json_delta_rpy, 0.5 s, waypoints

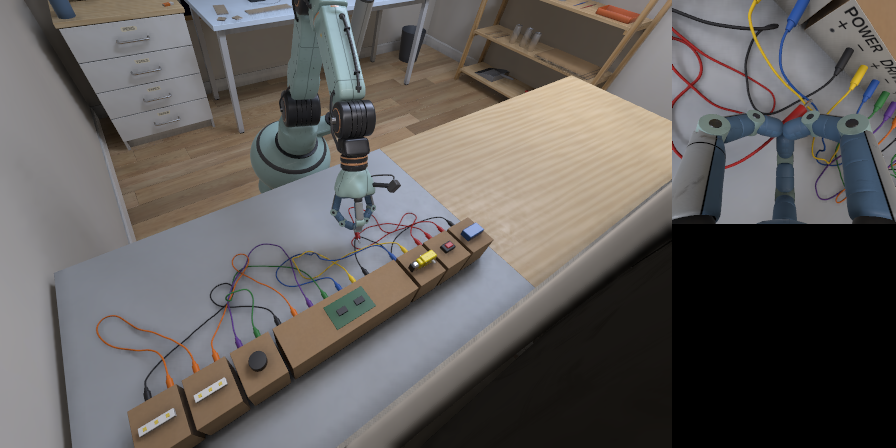R 508 -136 61, 42 -16 -89, 5 -98 20, 2, tips 0 -10 132, 7 4 129, -7 6 133. Base. Camera 845 -448 636, -50 38 -78, 54 84 6

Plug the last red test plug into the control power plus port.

{"arm": {"position": {"x": 68.4, "y": -1.3, "z": -14.0}, "rotation": {"roll": -3.5, "pitch": -5.1, "yaw": 22.9}, "grip": 0.00, "thumb": {"thumb_x": 0.0, "thumb_y": 5.7, "thumb_z": -3.6}, "index": {"index_x": -2.2, "index_y": -1.0, "index_z": -0.6}, "middle": {"middle_x": 7.7, "middle_y": -6.1, "middle_z": -5.5}}, "base": {"forward": 0.0, "left": -0.2, "turn_left": 0.0}}
